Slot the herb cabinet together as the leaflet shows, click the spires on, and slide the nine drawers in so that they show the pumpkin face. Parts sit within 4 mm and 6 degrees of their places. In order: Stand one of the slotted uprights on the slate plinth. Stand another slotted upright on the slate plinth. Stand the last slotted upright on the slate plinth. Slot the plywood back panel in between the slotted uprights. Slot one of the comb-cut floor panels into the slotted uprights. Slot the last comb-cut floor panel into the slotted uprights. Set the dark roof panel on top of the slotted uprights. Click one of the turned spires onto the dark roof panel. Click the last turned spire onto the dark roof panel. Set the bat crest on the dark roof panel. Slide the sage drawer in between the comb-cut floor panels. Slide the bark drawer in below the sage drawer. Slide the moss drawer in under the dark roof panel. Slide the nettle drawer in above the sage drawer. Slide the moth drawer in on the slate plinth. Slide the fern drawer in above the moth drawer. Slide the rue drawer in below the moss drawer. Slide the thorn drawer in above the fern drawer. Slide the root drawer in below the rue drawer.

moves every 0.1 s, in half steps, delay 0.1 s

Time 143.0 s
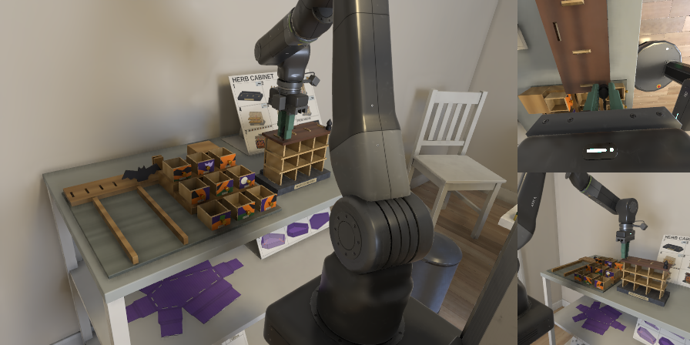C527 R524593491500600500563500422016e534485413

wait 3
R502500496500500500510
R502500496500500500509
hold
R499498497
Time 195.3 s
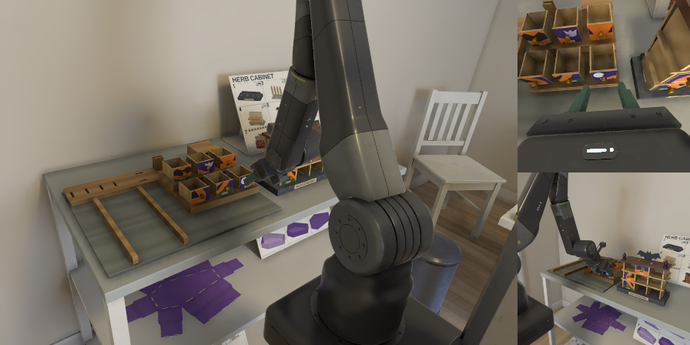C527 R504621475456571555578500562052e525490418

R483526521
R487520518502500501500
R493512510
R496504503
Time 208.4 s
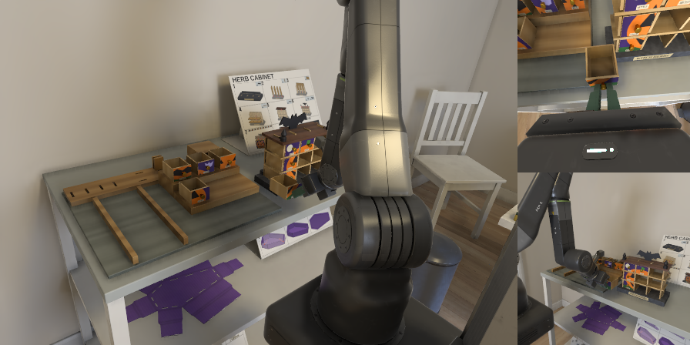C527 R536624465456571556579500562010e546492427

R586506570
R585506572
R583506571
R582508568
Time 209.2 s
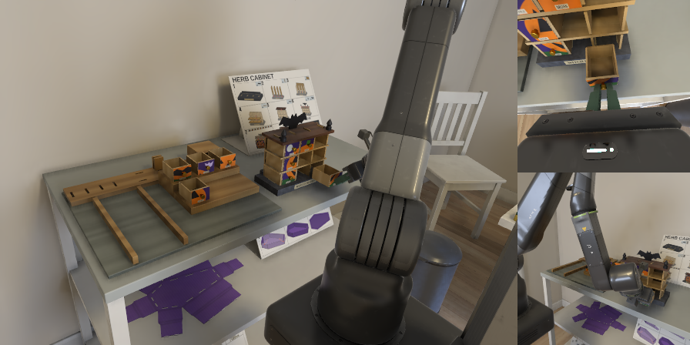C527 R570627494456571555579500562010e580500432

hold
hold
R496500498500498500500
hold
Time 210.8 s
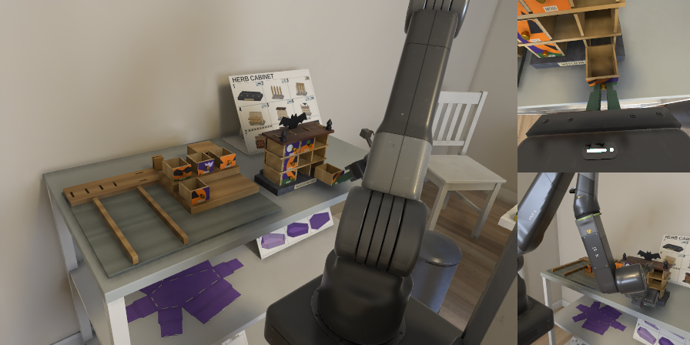C527 R571628497456571555578500562010e582502433

R475500528
R471500535
R465500543
R461500546
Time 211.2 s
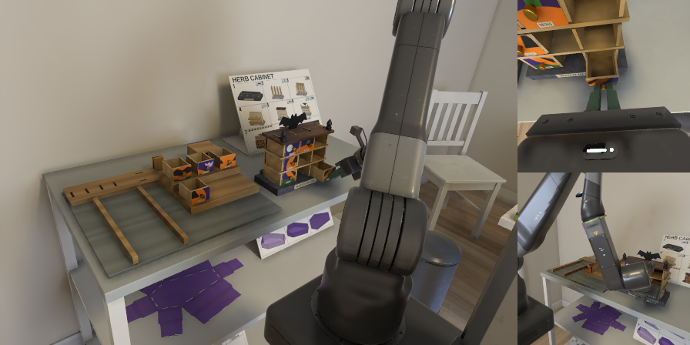C527 R565628504456571555578500562010e577504437

R462500544
R470498534
R479498523
R490498511
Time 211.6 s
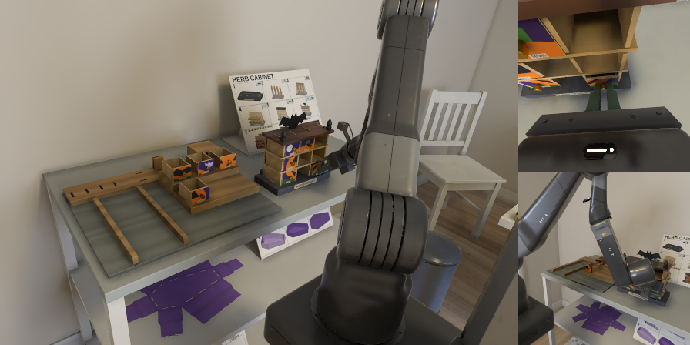C527 R558628513456571555578500562010e571506441

hold
R499498497
hold
R499498497500500500516
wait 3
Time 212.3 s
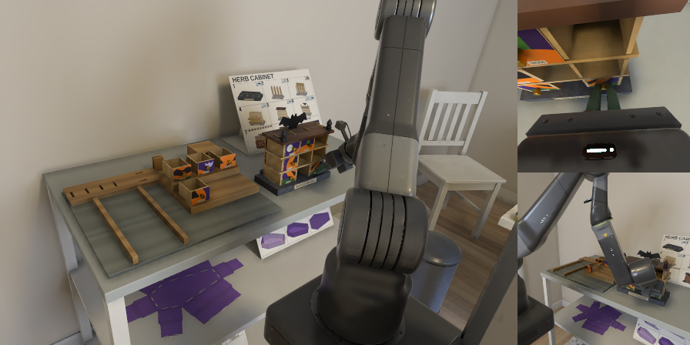C527 R557628513456571555578500562010e570506442

hold
hold
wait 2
R506486487
R513474478
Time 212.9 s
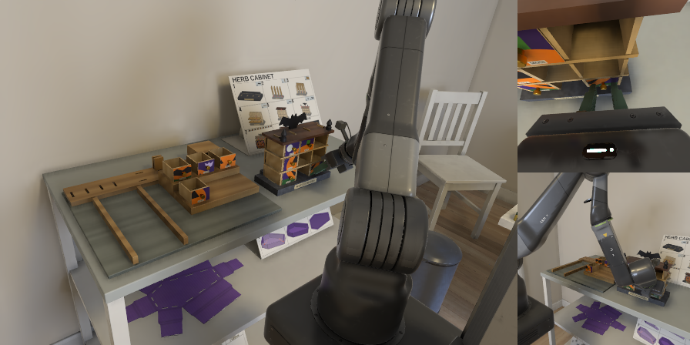C527 R557628513456571555578500562026e570506442

R510470471
R497476470500500500526
R478486464
R461492458
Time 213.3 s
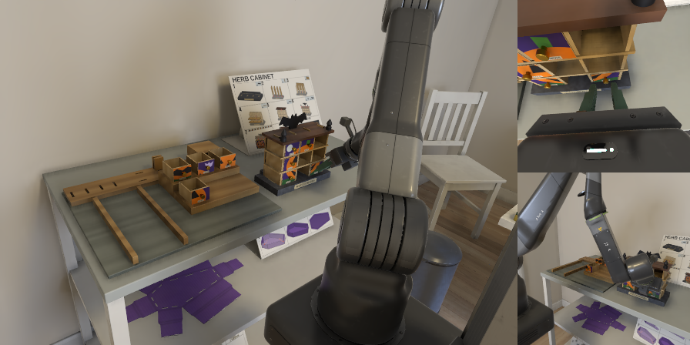C527 R559623508456571555578500562026e571501436

R442492446
R428492435
R420492427
R419492426
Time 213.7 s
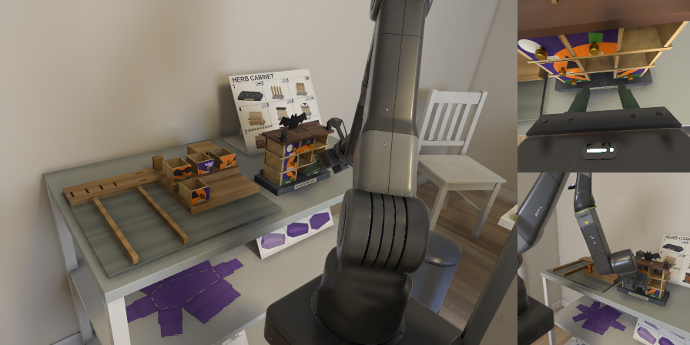C527 R548622498456571555578500562052e562496432

R419492426
R419492426
R420492427
R420492427
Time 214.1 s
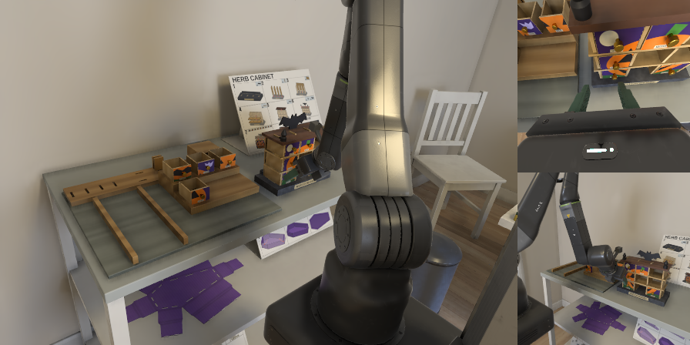C527 R530620482456571555578500562052e546491426

R417494429
R412494434
R409496441
R405500448500500500500
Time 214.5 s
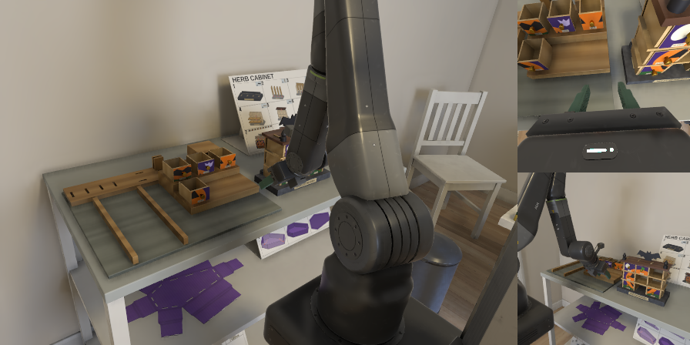C527 R512619467456571555578500562052e529488416

R404502454
R402502460
R401500461
R405502461500500500500
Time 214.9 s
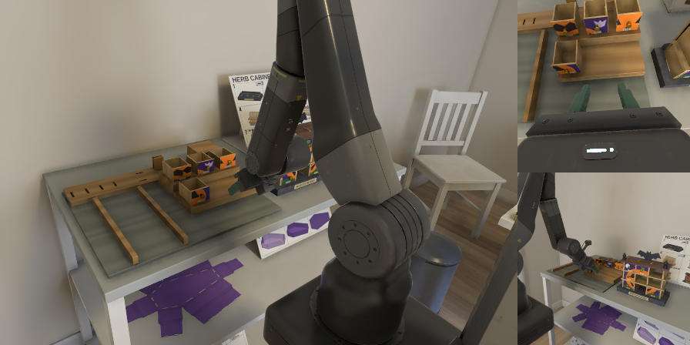C527 R492619457456571556578500562052e514487405

R423502466
R443500476
R470498487
R491498496
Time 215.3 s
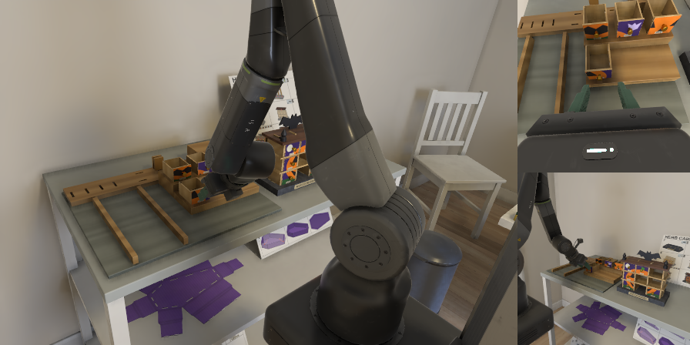C527 R475620451457571556579499562052e507487397

hold
hold
hold
hold
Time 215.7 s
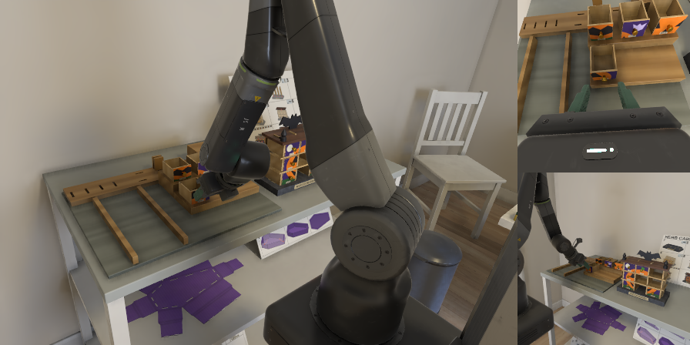C527 R473620450456571556578500562052e507487396

R504500500
hold
R504500500
hold
hold
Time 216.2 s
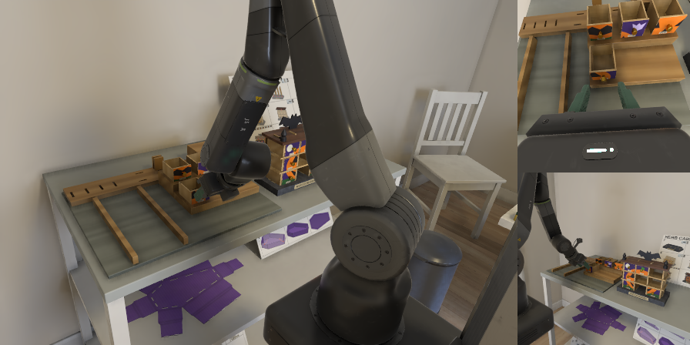C527 R474620450456571555578500562052e507487396

R494510508500502500470
R487522518
R485526521
R488524519501502503500
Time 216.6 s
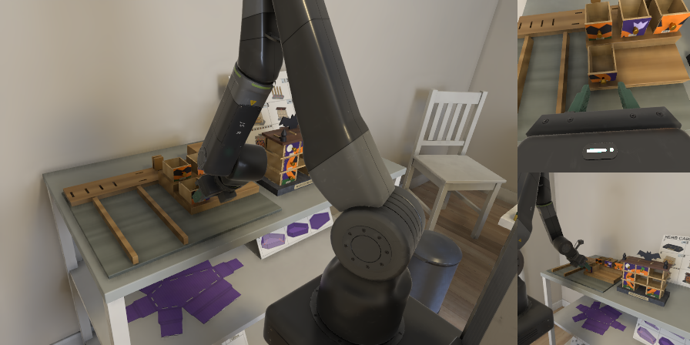C527 R472623453457571556579500561052e504489398

R492516512
R495508506500500500500
hold
hold
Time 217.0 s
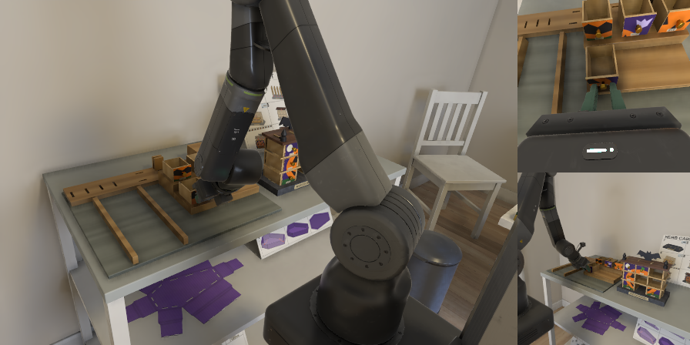C527 R470626455457571556579500561022e500493402

hold
R501498498500500500478
hold
hold
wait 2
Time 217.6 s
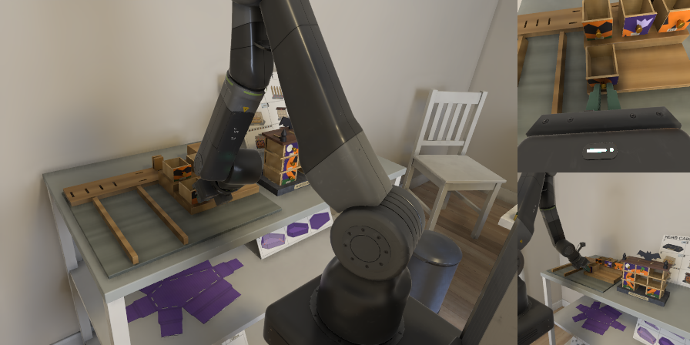C527 R470626455457571556579500561010e500493402

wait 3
R504488500
R507478499
R516478499
R530486499
